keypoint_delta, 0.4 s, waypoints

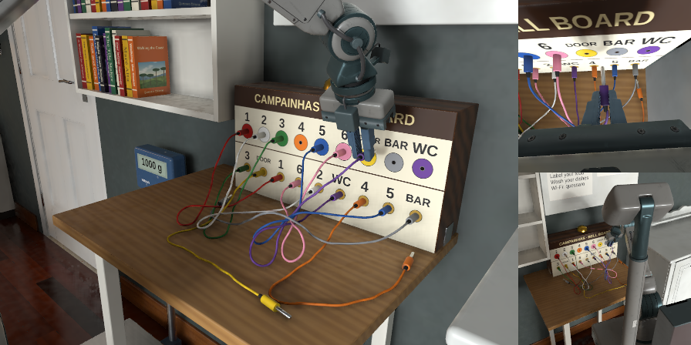R 186 200 710, 27 90 34, 78 1 -63, 12. Camera 394, 0 32 95, 100 -1 0

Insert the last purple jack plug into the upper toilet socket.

R560520459514501489494501503
